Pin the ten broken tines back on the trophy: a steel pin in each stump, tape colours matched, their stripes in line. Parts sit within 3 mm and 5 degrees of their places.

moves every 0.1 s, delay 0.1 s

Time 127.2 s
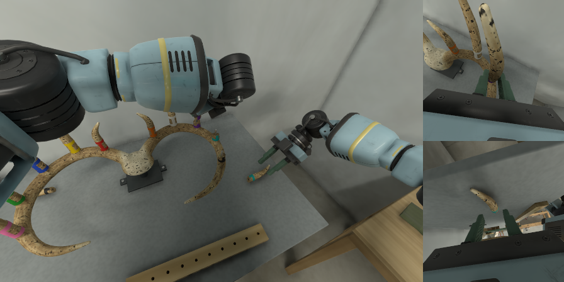C546 R545625337432567470540500409041e607565284 L488579359458574553578500562021e441528299 E500546

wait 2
L500500501
L499500503
L498501505
L497501505
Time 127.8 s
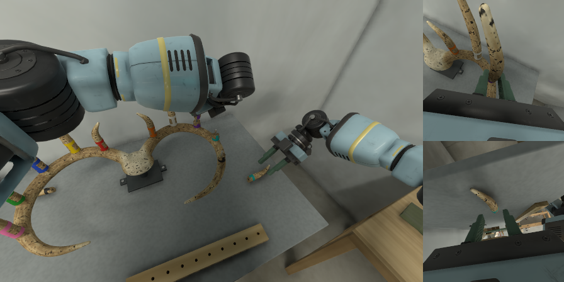C546 R545625337432567470540500409041e607565284 L488579360458574553578500562021e441528299 E500546

L497501504500499500500
L498502503
L500504501
L501505500
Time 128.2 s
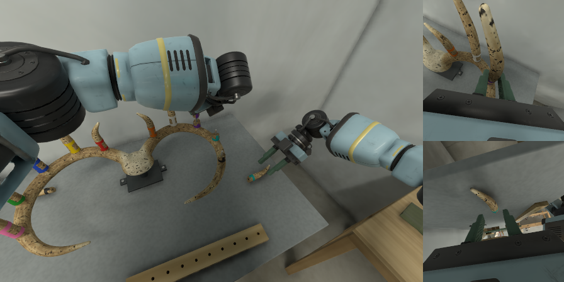C546 R545625337432567470540500409041e607565284 L487580362457574552578500563021e441528299 E500546

L501505500
L500505500
L499505500
L500505500
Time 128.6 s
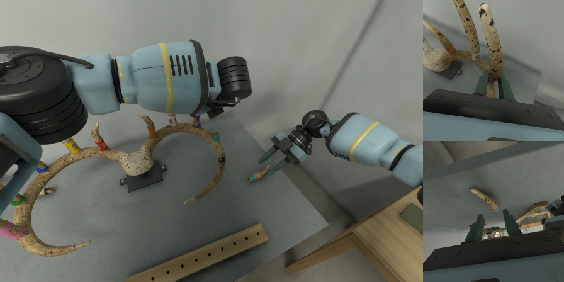C546 R545625337432567470540500409041e607565284 L487582362457574552578500563021e442530299 E500546

L500505500
L500505500
L500505500
L500505500
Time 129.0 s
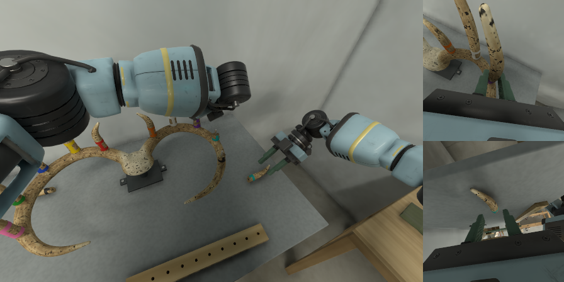C546 R545625337432567470540500409041e607565284 L487584362457574552578500563021e442531299 E500546

L500504500
L500502500
hold
hold
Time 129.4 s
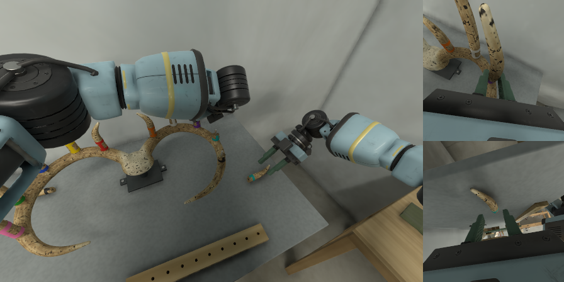C546 R545625337432567470540500409041e607565284 L487586362457574552578500563021e442532300 E500546

L500500500500500500520
hold
hold
hold
L501498498
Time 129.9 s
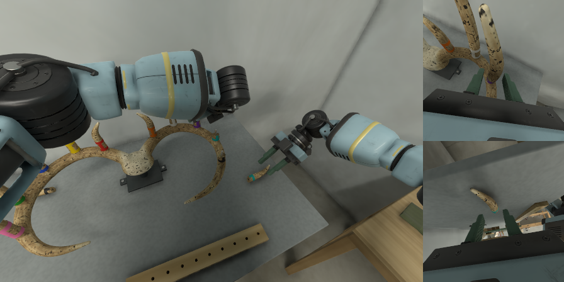C546 R545625337432567470540500409041e607565284 L487586362457574552578500563041e442532300 E500546

L506490493
L510481487
L512475481499498497500
L509473478498496493500
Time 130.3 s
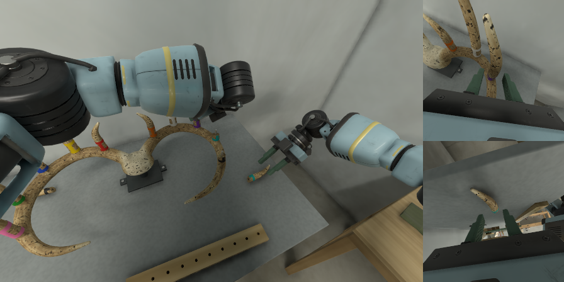C546 R545625337432567470540500409041e607565284 L489582359457574552578500563041e442529299 E500546

L495471477496494488500
L479471476494493486500
L464473480493492486500e451479492
L456477484493492487500e447480488
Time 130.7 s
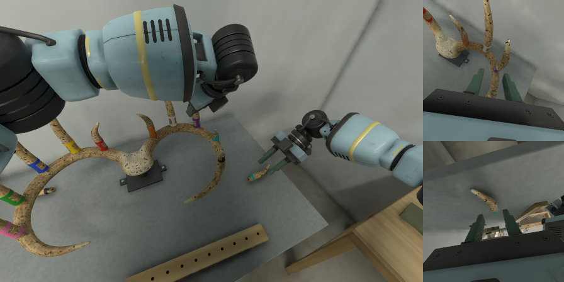C546 R545625337432567470540500409041e607565284 L487569349466582545572492569041e433523298 E500546

L452481491493492487500e446488486
L450486496492492488500
L448489502492492489500
L448493505493491489500
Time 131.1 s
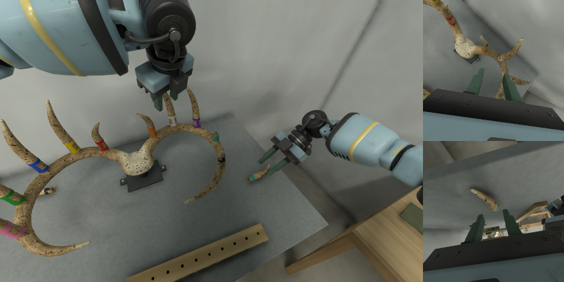C546 R545625337432567470540500409041e607565284 L468561345478592533561487578041e411518293 E500546

L448495508493490489500
L448498509493491489500
L448502510493491489500
L449504510494490489500
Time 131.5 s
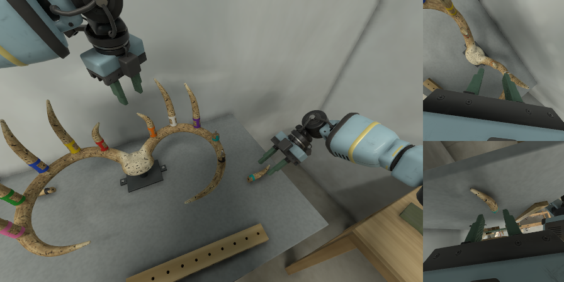C546 R545625337432567470540500409041e607565284 L445559348490597521548487587041e395522286 E500546

L449506509494489489500
L450509508495490488500
L451512506495489487500
L451515504496489487500
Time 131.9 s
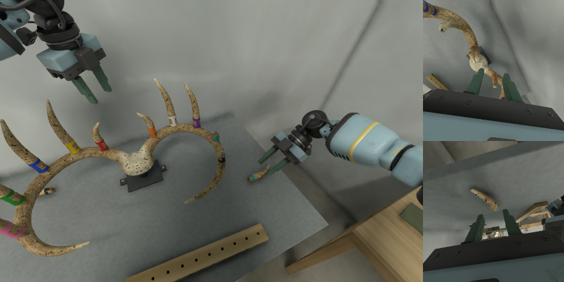C546 R545625337432567470540500409041e607565284 L423561352504599512532488594041e384527280 E500546

L453518501497489486500
L455521498497488486500e480513482
L458524494497488486500
L462526490498488485500
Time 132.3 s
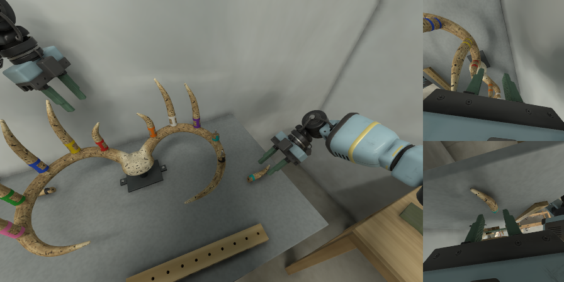C546 R545625337432567470540500409041e607565284 L403569352523597508513488598041e376533274 E500546

L463530487499488485500
L464530485500488486500
L466532482500489486500
L468533480500489486500
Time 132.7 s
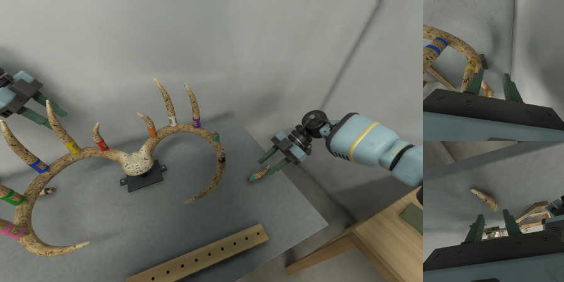C546 R545625337432567470540500409041e607565284 L387581347542590512493490599041e367541264 E500546

L469535478500490487500
L471535477501490488500
L472536476501491488500
L472536475500492489500
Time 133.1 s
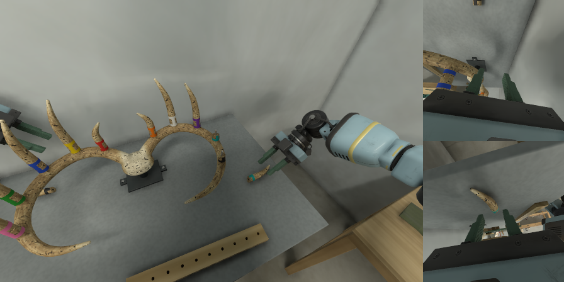C546 R545625337432567470540500409041e607565284 L373596338556580520476492597041e360548251 E500546

L473537475500493490500
L474537474500493492500
L474537474500494493500
L475534475499496494500
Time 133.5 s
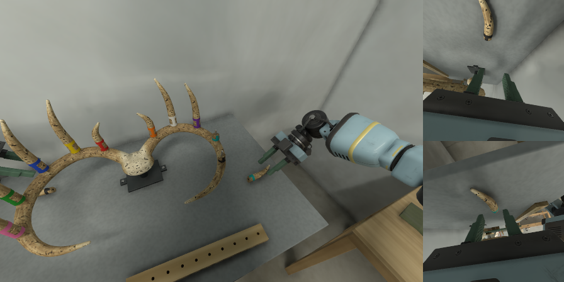C546 R545625337432567470540500409041e607565284 L362612327564571527464497593041e358554244 E500546

L481528480499497496500
L487520485499498498500
L494510492
L499503498500500500500
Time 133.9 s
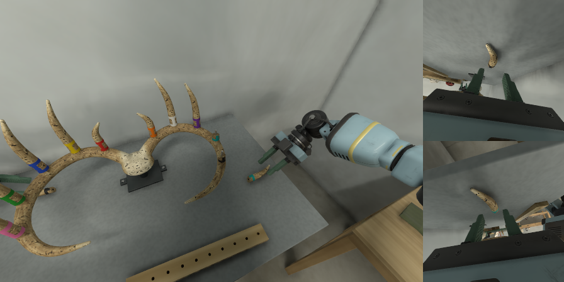C546 R545625337432567470540500409041e607565284 L353624317568567530459500591041e359559243 E500546

hold
hold
hold
R490509496 L508509504500502499500
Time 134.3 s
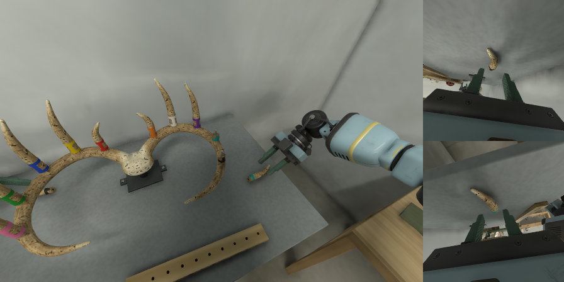C546 R545625337432567470540500409041e607565284 L353625317568567530459500591041e359559243 E500546

R481518491 L517519507500504499500
R477522489500501500500 L522523508500505500500
R480519491 L518519507500504500500
R487512494500501500500 L512512504500503500500
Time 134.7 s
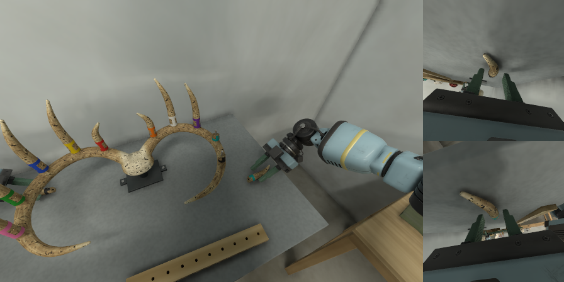C546 R538632333432567471540500408041e606568283 L360632320570567527464500593041e361563246 E500546

hold
hold
hold
hold
R499501500500500500460 L502502500500500500460
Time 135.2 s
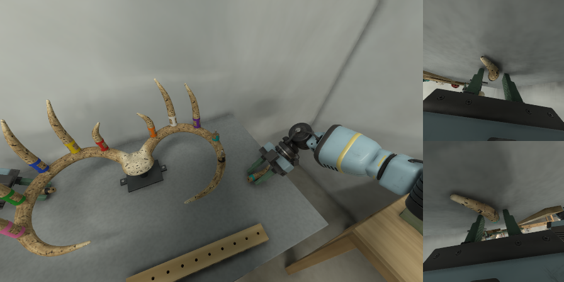C546 R536633332432567471539500408041e605570284 L361633320570567525466500594041e362565248 E500546

hold
hold
R499501501
hold
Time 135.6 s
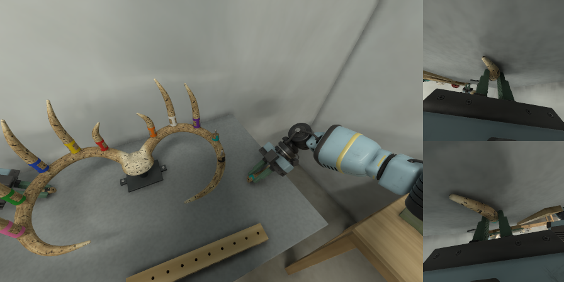C546 R536633332432567471539500408020e605570284 L361633320570567525466500594018e362565248 E500546

hold
R500495501 L500496502
R500483501501499500500 L500484501
R500474501505496499500e509482501 L501471496500501503500
R499473499509492498500 L503462486500504507500
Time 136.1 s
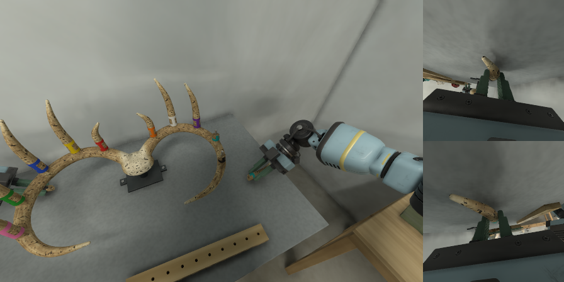C546 R536629332432567471540501409020e606569283 L362629320570567525466500594018e361563246 E500546

R497476499513490497500 L506458479500506510500
R496478501514489496500 L509457475500506510500
R495479502515488496500 L512458472499506510500
R493480501515488496500 L513458470499506510500
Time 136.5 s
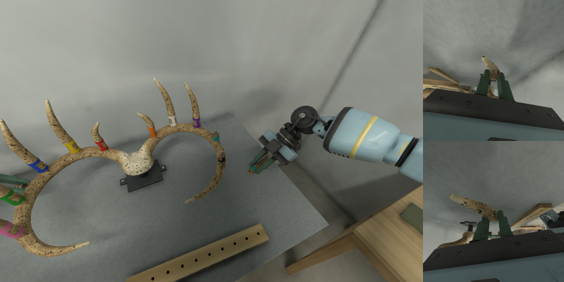C546 R534617333441577475556517419020e609559284 L365609310560578519475495597018e353547227 E500546

R491481501515488496500 L513458470499506509500
R490481501514488496500 L514458470499506509500
R489481502514488496500 L516460471498506510500
R489482503515488497500 L517460472498506510500e501492475
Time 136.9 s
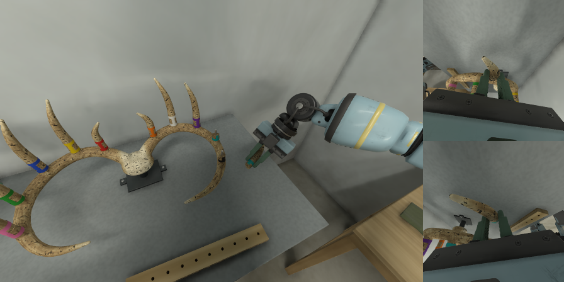C546 R530609333449585483571529436020e609553286 L371591297549586514484494598018e353538213 E500546

R488481504515488497500 L518460472498506509500e502495479
R486481504515488496500 L520460473499506509500
R485482503514488496500 L524463474499506510500
R484480505515488496500 L527462478500506510500
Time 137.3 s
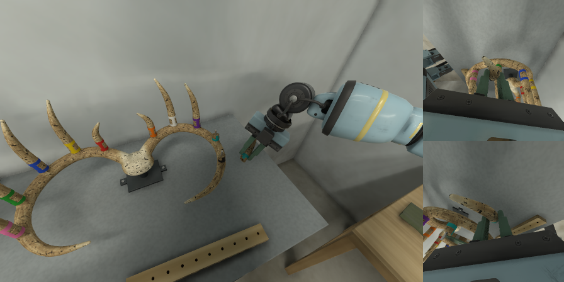C546 R525603335456589492581537455020e607549287 L378576287538592509492493599018e354536206 E500546

R485481506515488496500 L532466483500506510500
R483481506515488497500 L538469489501506511500
R483482506514488497500e491485505 L542476497502507510500
R483483506515488496500 L546484506503508510500
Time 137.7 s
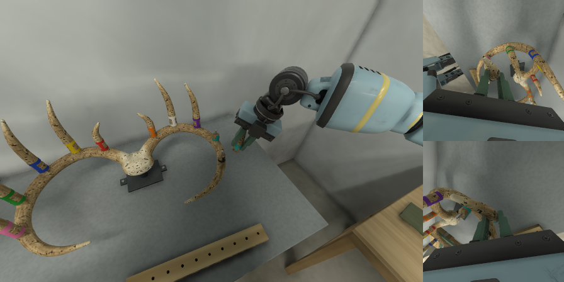C546 R518594337460592505589540479020e603543290 L393562281523597508502491600018e354536207 E500546

R484484506515488496500 L547494516504508509500
R485485506515488496500 L546502524505507508500
R487487506515488497500 L544508528505508508500e513512569
R488488506515489497500 L541512531506509508500e519509564
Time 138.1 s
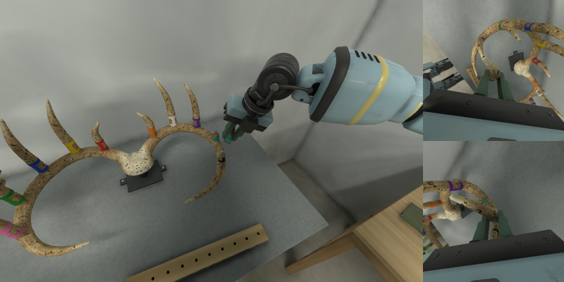C546 R511587340464591518593536504020e599537292 L413560288511599512515486598018e354541232 E500546

R489490505515489496500 L538515534507509509500e522504557
R491491505515488496500 L535518536507509509500e522500548
R493493504514488496500 L532520537506510508500e524497542
R494492504515488497500 L531521538506510508500e525496538
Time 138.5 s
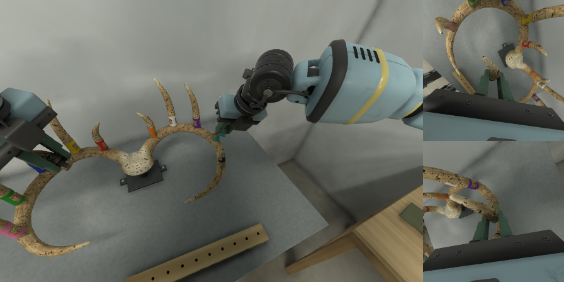C546 R507584342464588532592528527020e597534293 L429567302500598520530480593018e363543258 E500546

R494494503515488497500 L530523539506509508500e526495535
R495495503515488497500 L529524539505508507500
R496495504515489496500 L527524539504507507500
R497497503514489496500 L526525539504506506500
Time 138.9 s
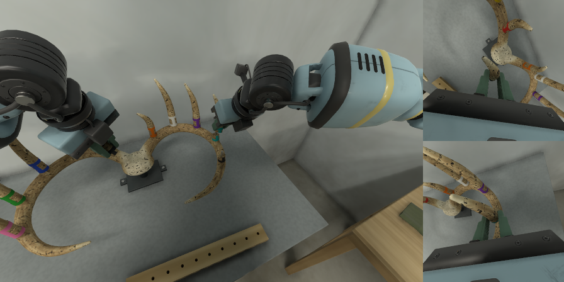C546 R504581343461581544586515548020e597533292 L442577319492596528544478587018e375542274 E500546

R497497503513490497500 L522522535503505505500
R498498501510492498500 L517517527502503503500
R498498500507494498500 L511512517501502502500
R499499500 L504506508
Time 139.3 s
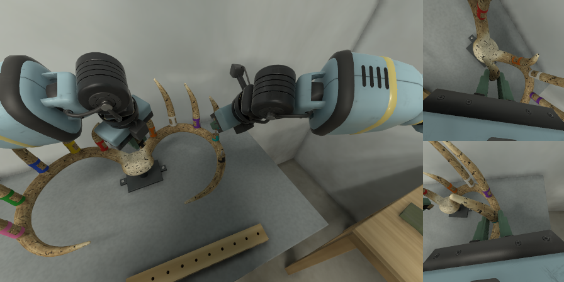C546 R503580344458575552579502561020e599533291 L451585332488594532551478583018e387546284 E500546

hold
hold
hold
hold
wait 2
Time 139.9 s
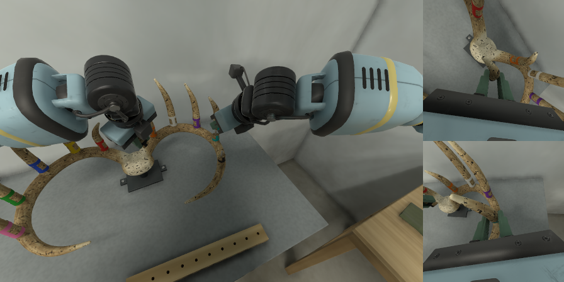C546 R503580344458574553578500562020e599533291 L451586333487594532551479583018e388547285 E500546

R499500501
R499500503
R498501505500501501500
R498502504
R498503502
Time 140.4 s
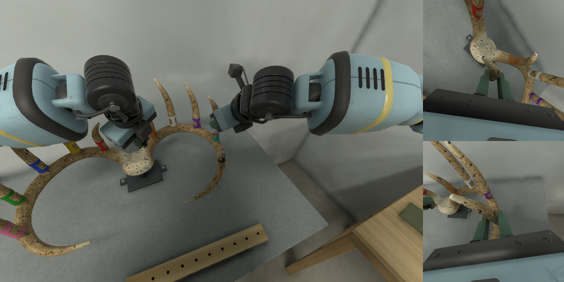C546 R502580346458574553579501562020e599534292 L451586333487594532551479583018e388547285 E500546

R499504500
R500506500
R500506500
R501506500
